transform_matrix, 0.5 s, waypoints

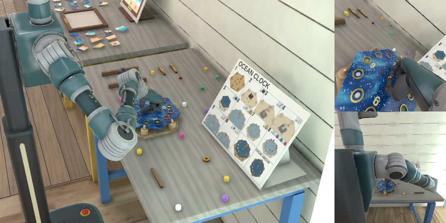R 409 -96 37, -3 9 -100, 99 17 -1, 3, tips 17 33 106, 18 58 108, 6 44 67, -10 42 59, -21 41 54. Base. Camera -107 -1538 1049, 32 77 -55, 93 -38 0
matrix: -0.165 0.986 -0.026 0.409 0.982 0.167 0.092 -0.096 0.095 -0.010 -0.995 0.037; gripper: 0.003; thumb: 0.017 0.033 0.106; index: 0.018 0.058 0.108; middle: 0.006 0.044 0.067; ring: -0.010 0.042 0.059; little: -0.021 0.041 0.054
base: 0.000 0.000 0.000

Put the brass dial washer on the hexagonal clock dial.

matrix: -0.164 0.986 -0.028 0.409 0.982 0.166 0.090 -0.096 0.093 -0.013 -0.996 0.039; gripper: 0.006; thumb: 0.017 0.031 0.107; index: 0.018 0.061 0.108; ring: -0.010 0.041 0.060; little: -0.021 0.040 0.054
